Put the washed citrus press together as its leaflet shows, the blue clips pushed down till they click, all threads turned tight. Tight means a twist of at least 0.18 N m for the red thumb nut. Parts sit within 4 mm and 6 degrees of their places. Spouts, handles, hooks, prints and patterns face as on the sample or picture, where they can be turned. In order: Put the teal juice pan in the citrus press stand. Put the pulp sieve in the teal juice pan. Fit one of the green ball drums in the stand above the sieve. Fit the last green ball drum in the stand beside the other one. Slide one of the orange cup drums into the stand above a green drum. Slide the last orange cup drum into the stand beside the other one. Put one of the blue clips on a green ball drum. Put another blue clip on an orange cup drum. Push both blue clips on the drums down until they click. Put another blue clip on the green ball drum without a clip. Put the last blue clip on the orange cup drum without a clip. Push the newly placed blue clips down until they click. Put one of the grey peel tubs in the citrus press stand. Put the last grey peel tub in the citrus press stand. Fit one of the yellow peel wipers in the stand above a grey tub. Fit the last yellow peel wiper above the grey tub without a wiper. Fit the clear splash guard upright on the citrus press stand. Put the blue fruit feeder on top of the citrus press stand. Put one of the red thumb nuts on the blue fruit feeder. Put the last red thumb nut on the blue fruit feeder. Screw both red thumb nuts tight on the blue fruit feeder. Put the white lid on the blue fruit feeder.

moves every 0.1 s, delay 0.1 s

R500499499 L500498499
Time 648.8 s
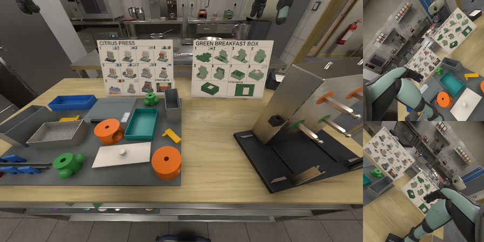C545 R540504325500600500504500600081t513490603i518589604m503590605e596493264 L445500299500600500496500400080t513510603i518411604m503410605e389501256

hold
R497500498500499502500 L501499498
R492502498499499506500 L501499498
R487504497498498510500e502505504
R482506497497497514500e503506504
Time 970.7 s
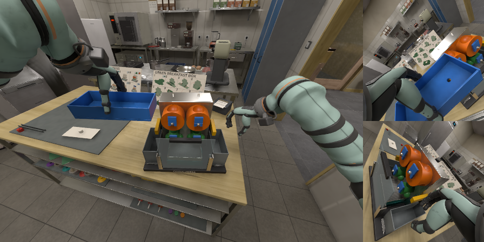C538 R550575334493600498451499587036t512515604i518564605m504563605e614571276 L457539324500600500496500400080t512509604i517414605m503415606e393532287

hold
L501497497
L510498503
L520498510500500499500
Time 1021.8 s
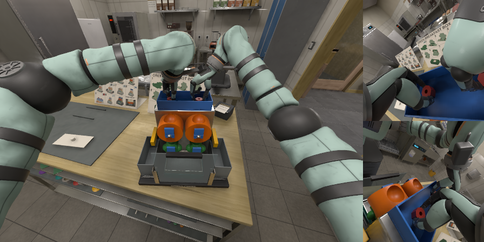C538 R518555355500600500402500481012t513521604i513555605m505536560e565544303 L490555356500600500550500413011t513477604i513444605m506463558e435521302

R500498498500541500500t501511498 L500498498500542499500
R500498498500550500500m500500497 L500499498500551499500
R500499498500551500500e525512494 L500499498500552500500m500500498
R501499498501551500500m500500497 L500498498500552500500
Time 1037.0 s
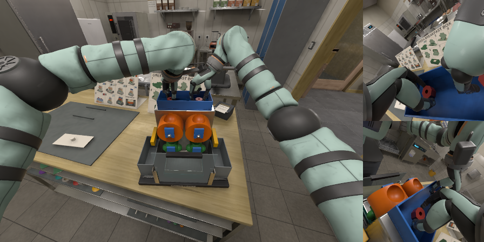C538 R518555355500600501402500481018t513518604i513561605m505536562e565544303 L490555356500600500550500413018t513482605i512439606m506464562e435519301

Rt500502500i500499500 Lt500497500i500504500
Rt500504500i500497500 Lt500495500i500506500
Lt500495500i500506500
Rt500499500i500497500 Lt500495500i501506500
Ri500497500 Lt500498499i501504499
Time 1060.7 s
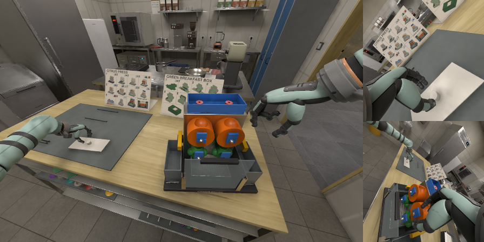C538 R549544302500600500433500574019t513517604i513562605m505537562e624541267 L369621366500600500487500401033t513484604i520438605m505438605e381570273

L501516499
L501509499
hold
hold
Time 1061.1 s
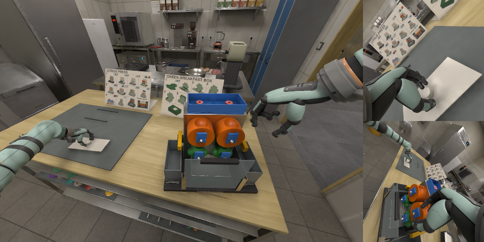C538 R549544302500600500433500574019t513517604i513562605m505537562e624541267 L369627366500600500487500401033t513484604i520438605m505438605e382573273

hold
Lt500498500i500502500m500503500
Lt500496500i500504500m500505500
Lt500496500i500504500
Lt500496500i500504500m500505500
Lt500497500i500504500m500505500
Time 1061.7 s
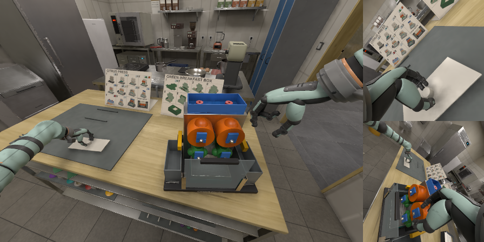C538 R549544302500600500433500574019t513517604i513562605m505537562e624541267 L369627366500600500487500401027t513481604i520441605m505442605e382573273

Lt500497500i500504500m500505500
Lt500497500i500504500m500505500
Lt500497500i500504500m500505500
Lt500501500i500504500m500500499
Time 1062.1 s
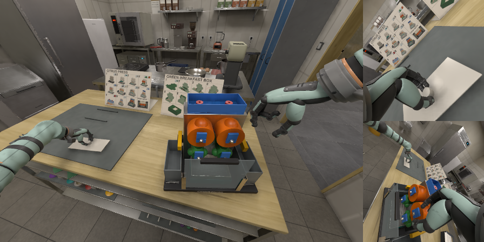C538 R549544302500600500433500574019t513517604i513562605m505537562e624541267 L369627366500600500487500401018t513478604i520446605m505447605e382573273

Li500505500m500499499
Li500503500
Lt500493499m500504499
Lt501487497i499503498m500507498
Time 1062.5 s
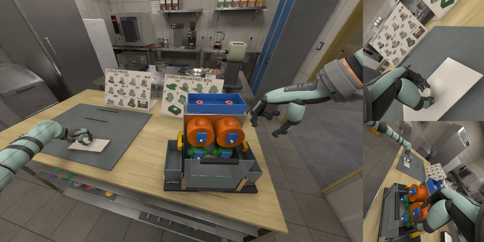C538 R549544302500600500433500574019t513517604i513562605m505537562e624541267 L369627366500600500487500401018t513479604i520449606m505447605e382573273

Lt501491498i499501499m500504499
L501496499t501491498i499503499m500504499
L501489499t501490498i499504499m500505499
L501478498t501489497i499505498m499506498
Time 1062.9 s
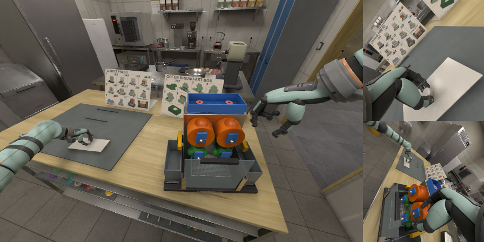C538 R549544302500600500433500574019t513517604i513562605m505537562e624541267 L369627366500600500487500401015t513477604i520448605m506448605e382573273

L503464497i499506498m499507497
L508454495t500488497
L519453490t500487496i499507498m500507497
L529457485500499500500t501485496m500508497
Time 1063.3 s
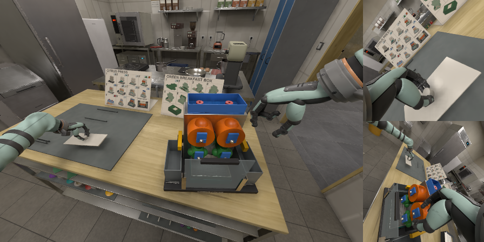C538 R549544302500600500433500574019t513517604i513562605m505537562e624541267 L372611365500600500487500401014t513476604i520449605m505449605e377564269

L535461482t501484495
L538464481500499499500e491474486
L539465480500499499500i499507497m500509496
L539465480
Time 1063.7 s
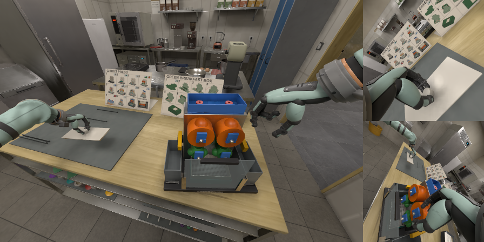C538 R549544302500600500433500574019t513517604i513562605m505537562e624541267 L385597359499600500488500401014t513476604i520449605m505449605e373556263

L539465480500499499500
L539465481
L539465481499499500500
L539464481499499500500
